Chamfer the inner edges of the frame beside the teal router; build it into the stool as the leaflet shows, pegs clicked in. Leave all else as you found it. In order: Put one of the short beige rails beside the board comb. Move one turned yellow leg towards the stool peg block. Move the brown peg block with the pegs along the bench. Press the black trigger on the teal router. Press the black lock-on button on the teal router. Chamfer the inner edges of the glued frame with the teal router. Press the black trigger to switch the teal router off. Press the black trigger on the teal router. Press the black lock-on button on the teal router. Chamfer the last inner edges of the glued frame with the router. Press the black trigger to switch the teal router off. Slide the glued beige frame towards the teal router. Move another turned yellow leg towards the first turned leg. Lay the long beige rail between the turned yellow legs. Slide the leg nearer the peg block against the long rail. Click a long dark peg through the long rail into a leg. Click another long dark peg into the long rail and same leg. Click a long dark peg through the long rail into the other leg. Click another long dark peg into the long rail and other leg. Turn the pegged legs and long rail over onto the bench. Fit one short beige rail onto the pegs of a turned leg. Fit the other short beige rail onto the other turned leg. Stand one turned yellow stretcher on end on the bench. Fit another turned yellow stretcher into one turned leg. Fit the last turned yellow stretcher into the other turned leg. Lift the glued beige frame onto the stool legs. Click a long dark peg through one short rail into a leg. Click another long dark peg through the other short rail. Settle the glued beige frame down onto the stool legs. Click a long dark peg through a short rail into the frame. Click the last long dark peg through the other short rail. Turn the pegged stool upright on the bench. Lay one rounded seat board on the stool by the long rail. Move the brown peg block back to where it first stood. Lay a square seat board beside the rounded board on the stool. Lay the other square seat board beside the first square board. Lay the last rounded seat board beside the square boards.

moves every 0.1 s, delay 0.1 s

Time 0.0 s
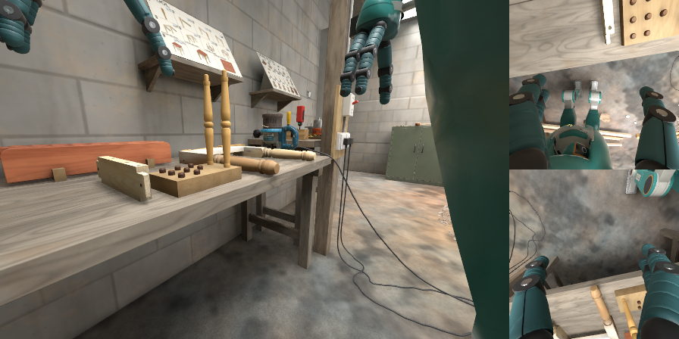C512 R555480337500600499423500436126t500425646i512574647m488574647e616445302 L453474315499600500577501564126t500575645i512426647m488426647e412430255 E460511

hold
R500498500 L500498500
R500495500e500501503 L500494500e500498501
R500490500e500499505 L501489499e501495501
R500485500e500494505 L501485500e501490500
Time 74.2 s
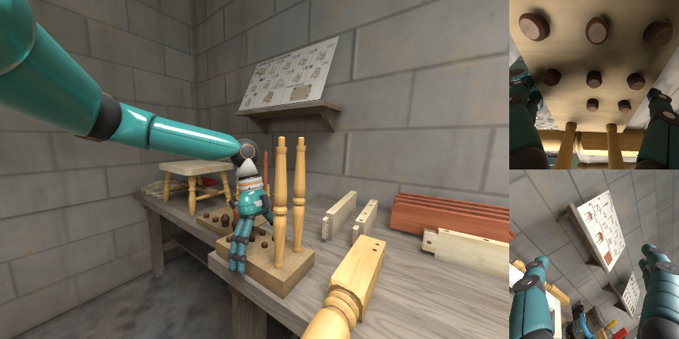C509 R645483239570466562505415448126t500425646i512574647m488574647e568545152 L507564351519597483568500574126t500585640i512414639m488417641e427488339 E546509

Lt500498501
Lt500498501
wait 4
L500499500
L500498500
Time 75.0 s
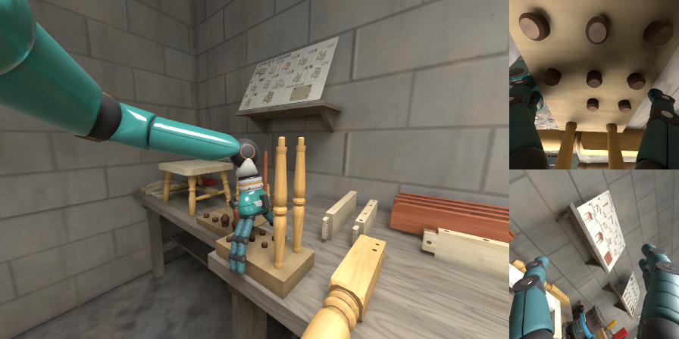C509 R645483239570465562505415448126t500425646i512574647m488574647e568545152 L507564351519597483568500574126t500584640i512416641m488417641e427488339 E546509

L500496500
L500493500
L500486500
L500479500
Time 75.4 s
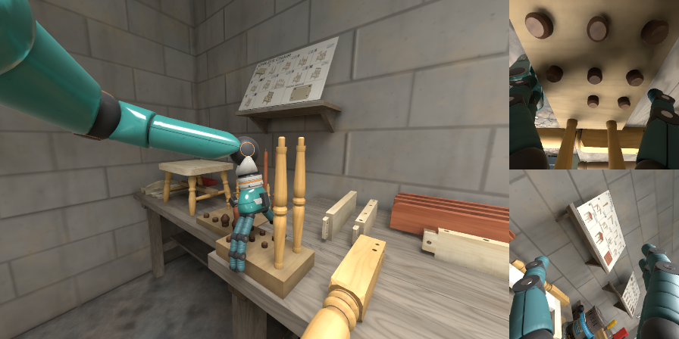C509 R645483239570465562505415448126t500425646i512574647m488574647e568545152 L507562351519597483568500574126t500584640i512416641m488417641e427487339 E546509

L499472501
L498469503
L497470504
L496475503
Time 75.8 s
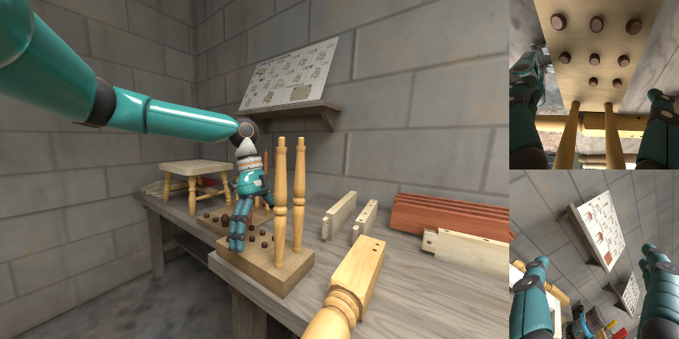C509 R645483239570465562505415448126t500425646i512574647m488574647e568545152 L506551352519597483567500574126t500584640i512416641m488417641e425481340 E546509

L497485502
hold
hold
hold
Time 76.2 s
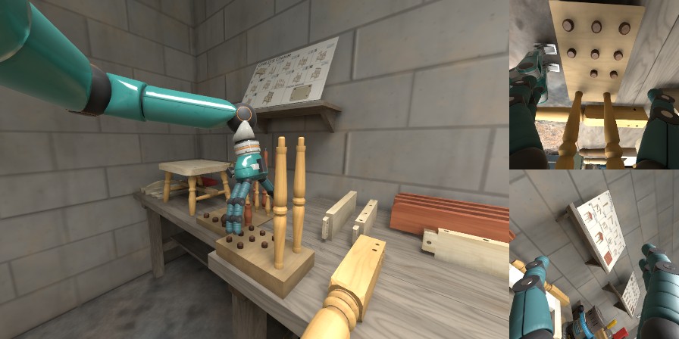C509 R645483239570465562505415448126t500425646i512574647m488574647e568545152 L505544352519597483568500574126t500584640i512416641m488417641e424476339 E546509

hold
Lt500497502i500503502m500503502
Lt500494504i500506504m500506504
Lt500492505i500508505m500508505
Lt500493504i500507504m500507504
hold
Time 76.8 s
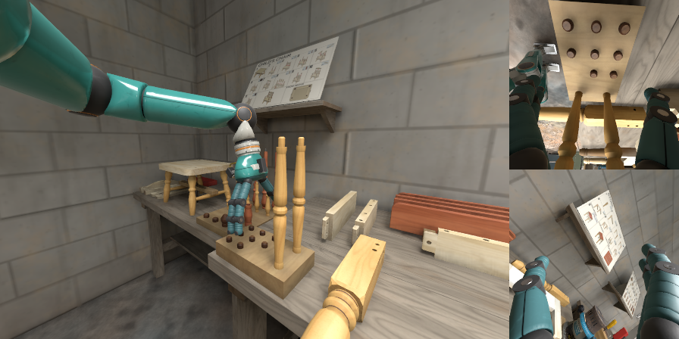C509 R645483239570465562505415448126t500425646i512574647m488574647e568545152 L505544352519597483568500574126t500579643i512421644m488421644e424477339 E546509

hold
hold
hold
R502500496 L495499500498494502500t500492500i500509500m500509500
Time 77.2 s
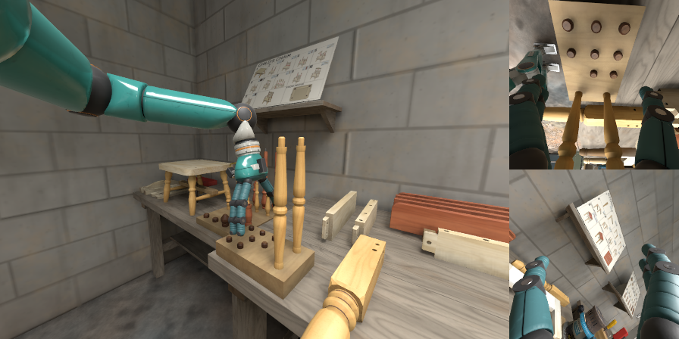C509 R645483239570465562505415448126t500425646i512574647m488574647e568545152 L505544352519597483568500574126t500575646i512425646m488425647e424477339 E546509

R505499492501501500500 L489497500495486504500t500488500i500513500m500513500
R507498489 L484495499492481506500i500512500m500511500
R508498486501501501500 L480495499491477508500t500491499i500511499m500511499
R508498485501501501500 L480494498490475509500t500493500i500511500m500511500e492482496
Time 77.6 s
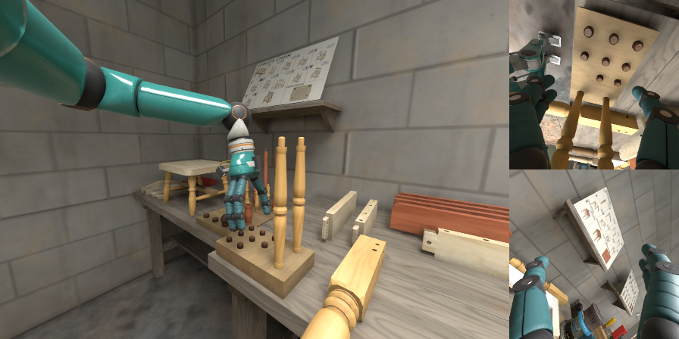C509 R647483235571465561504415447126t500425646i512574647m488574647e568544150 L500542352517596478549511587108t500563646i512439647m488438647e422474339 E546509

R507497485502502501500 L481493497490476509500t500494500i500512500m500511500
R507497485502502501500 L482491497491476509500t500494500i500512500m500512500
R507496485 L482492496490475510500t500493500i500512500m500512500
R507496485501501501500 L484491495490475510500t500493500i500512500m500512500
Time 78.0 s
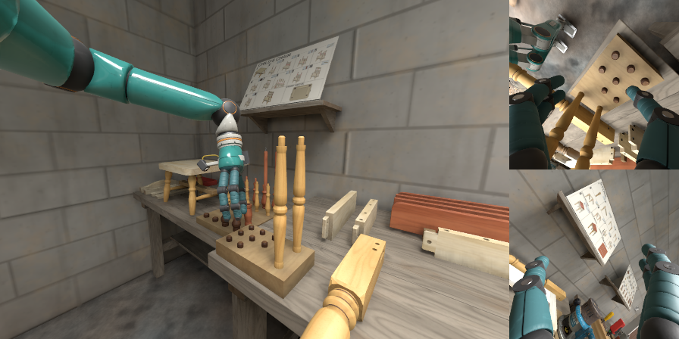C509 R651481228573465559504417445126t500425646i512574647m488574647e568542147 L491539351513594470510529595085t500555646i512453647m488452647e419466337 E546509

R506496485502502501500 L485491494491476510500t500492500i500505500m500505500
R506495484502502500500 L486489493491477510500t500491500i500505500m500505500
R506496485502502500500 L486489492490477510500t500491500i500504500m500504500
R506496485 L487489492490476511500t500491500
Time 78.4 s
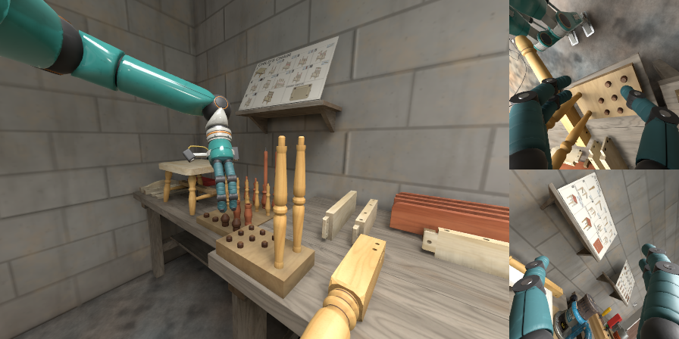C509 R653479221574464557504418443126t500425646i512574647m488574647e567541143 L485534348512591461470540587067t500545646i512461647m488461647e416459334 E546509

R505495484502501501500 L489488491490476512500t500499500i500504500m500504500
R504494484502501501500 L490487490490477511500t500490498i500510498m500511498
R504494485502502500500 L490487489489477511500t500497500i500502500m500502500
R504494485 L491487489489477512500t500488498i500506499m500506499
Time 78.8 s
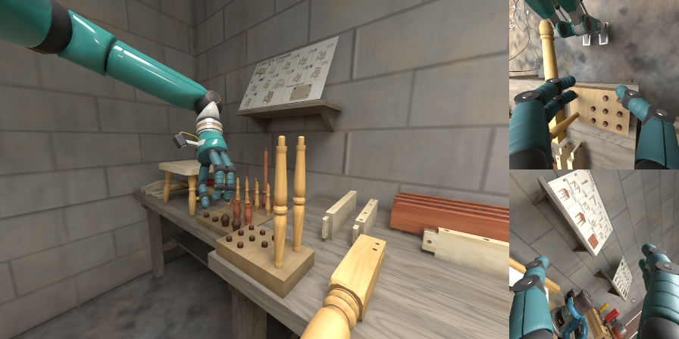C509 R655476214575463554503420441126t500425646i512574647m488574647e567539139 L480529343513587452435544562051t500537645i512468646m488468646e415452332 E546509

R504494484502501500500 L492487488489477512500t500501501i500495501m500495501
R503494485502501500500 L493487486489478511500
R503494485502502500500 L493487486489478511500t500505501
R503493484502502500500 L494488485489477510500
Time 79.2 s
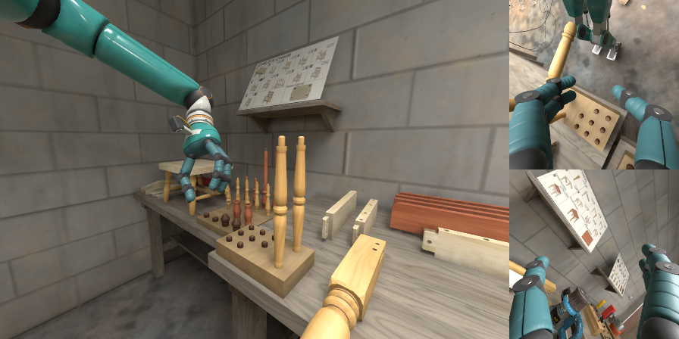C509 R657474207576461552502421438126t500425646i512574647m488574647e566537136 L476523337516581443411537527053t500536646i512466647m488466647e415444328 E546509

R502493484502501500500 L495489484490478508500
R502493485502501500500 L497490484491480506500
R501493485502501499500 L499492485492482503500e497484487
R501492485502501499500 L501495485493484500500e491490487
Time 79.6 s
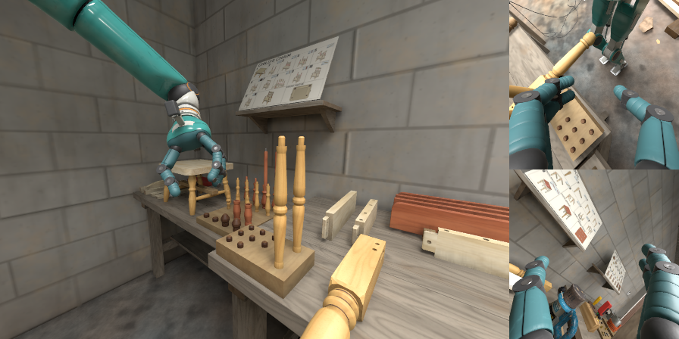C509 R658470200577460549501423436126t500425646i512574647m488574647e565536133 L475518330527575439404528492055t500537646i512464647m488465647e415433323 E546509

R501493486502501500500 L504497485495486497500e485498487
R500494488502501500500 L505498488497489496500e482504489
R500495491 L506499491498492496500e484506491
R500497495 L504500495499496497500e491504495
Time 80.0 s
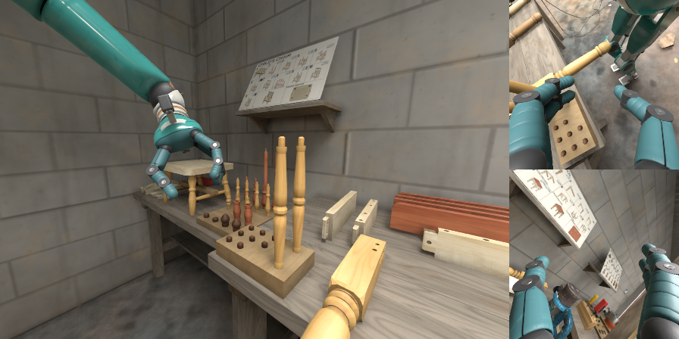C509 R658467194577458547500425434126t500425646i512574647m488574647e564534130 L477517324542569441409531471055t500537646i512464647m488465647e409432317 E546509

R501500498500501500500
R500500500
hold
hold
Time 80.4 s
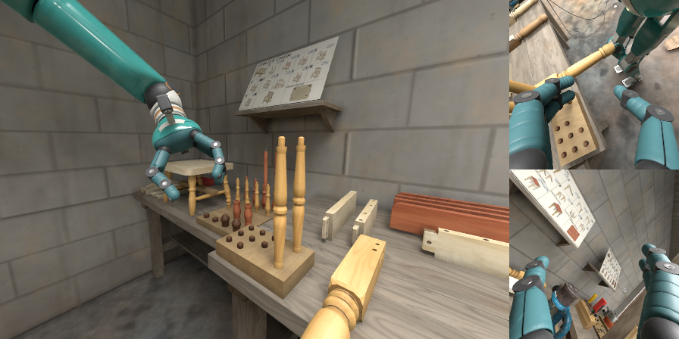C509 R658467194578458546499425434126t500425646i512574647m488574647e563534129 L477517323545568442411533469055t500537646i512464647m488465647e407433316 E546509

hold
R500497500 L500497500
R500489500501500499500e500494505 L500490500501500499500e497493499
R499479499e499488509 L500480500e494486499
R498473500e500483508 L500475501e493482499
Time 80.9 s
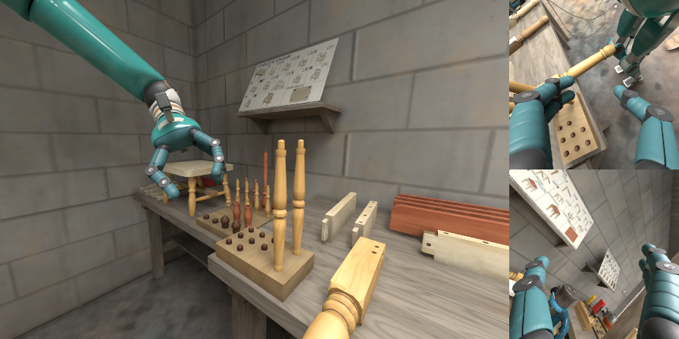C509 R657466193577456546498426433126t500425646i512574647m488574647e563536130 L477516323546568442411534469055t500537646i512464647m488465647e406435315 E546509

R499472500500499500500e502481507 L500473500500500500500e493482498
R500474500e501481506 L500475499e493483499
R500480500e498482506 L499480499e494485501
R500487501e495483505 L500486500e495490504
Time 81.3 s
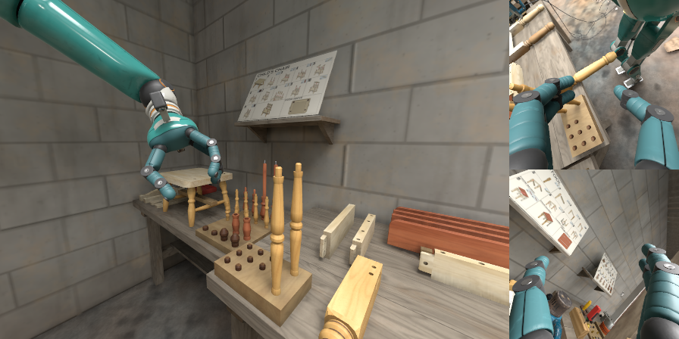C509 R656466192577456546498426432126t500425646i512574647m488574647e563540132 L476516322546568443411534470055t500537646i512464647m488465647e402438313 E546509

R502497503499500501500e492486504 L500494500499500501500e496496506
R502504503498500502500e494494502 L500501500e499500505
L500503500500500501500
hold
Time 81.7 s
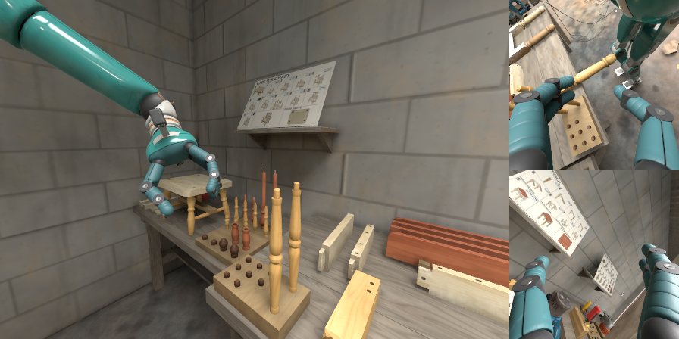C509 R656473192578458547499425434126t500425646i512574647m488574647e560542134 L475523321545568442411533469055t500537646i512464647m488465647e400444315 E546509

hold
R500498499
B499499500
B498496499
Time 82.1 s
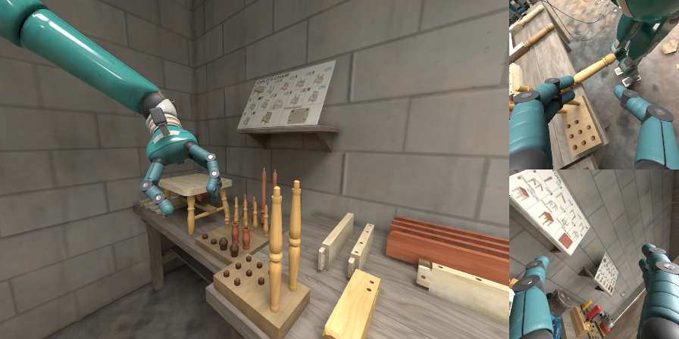C509 R656472192578458547499425434126t500425646i512574647m488574647e560542133 L476522321545568442411533469055t500537646i512464647m488465647e400444315 E546509

B496492498
B494487497
B492483497
B490479496
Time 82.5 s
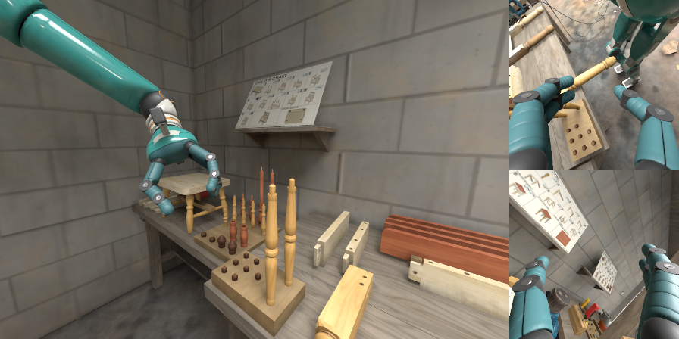C510 R656472192578458547499425434126t500425646i512574647m488574647e560542134 L476522321545568442411533469055t500537646i512464647m488465647e400443315 E546509

B489475495
B487472494
B486469494
B485467494
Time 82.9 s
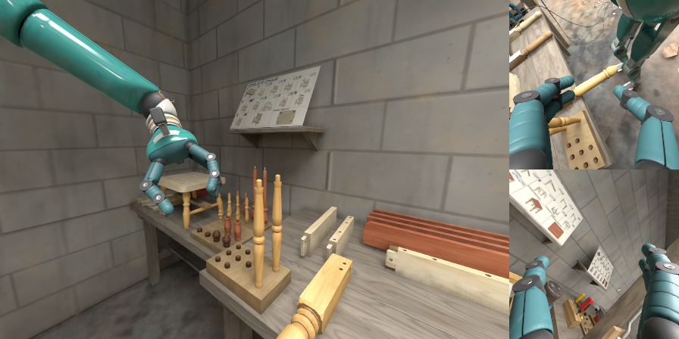C510 R656472192578458547499425434126t500425646i512574647m488574647e559542135 L476522321545568442411533469055t500537646i512464647m488465647e399443316 E546509

B484465493
B483464493
B483464493
B483464493
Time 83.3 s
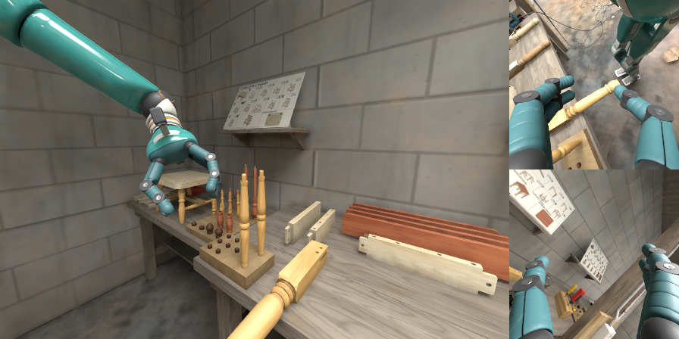C509 R656472192578458547499425434126t500425646i512574647m488574647e559542136 L476522321545568442411533469055t500537646i512464647m488465647e399443317 E546509

B483464492
B484465493
B484466493
B485468494
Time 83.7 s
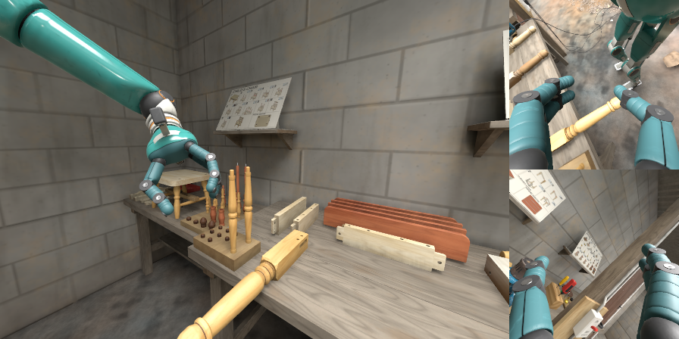C509 R656472192578458547499425434126t500425646i512574647m488574647e559542135 L476522321545568442411533469055t500537646i512464647m488465647e399443317 E546509

B486470494
B488473495
B490477495
B491481496
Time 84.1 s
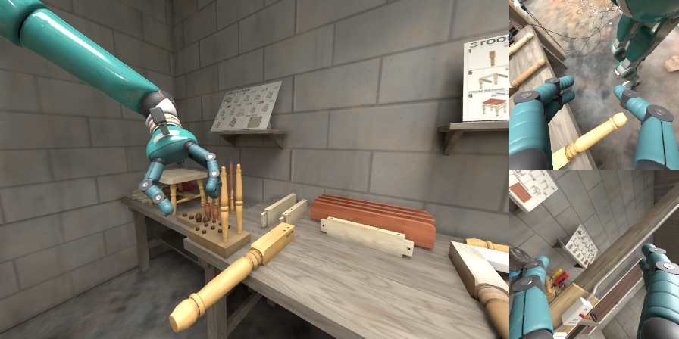C509 R656472192578458547499425433126t500425646i512574647m488574647e560542135 L476522321545568442411533469055t500537646i512464647m488465647e399444316 E546509

B493485497
B495489498
B497493499
hold
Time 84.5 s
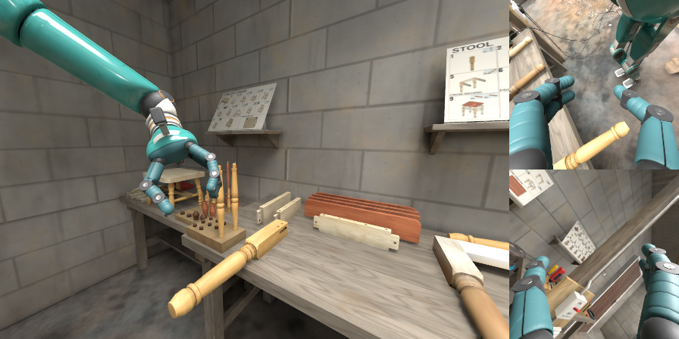C509 R656472192578458547499425434126t500425646i512574647m488574647e560542134 L476522321545568442411533469055t500537646i512464647m488465647e400443315 E546509

B500497499
B501493498
B502488498
B503484497
